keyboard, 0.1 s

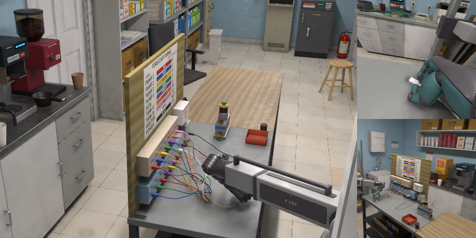R 299 1014 1531, 21 88 42, 87 2 -49, 7, tips 17 29 104, 18 66 104, 6 36 86, -9 31 78, -18 32 70. Base. Camera 1028, 1 40 92, 100 -2 0

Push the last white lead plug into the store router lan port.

> d1 f4 w1 x4 thumb 0 4 -1 index 1 -4 -1 middle 0 0 -2 ring 0 0 -2 little 1 0 -1
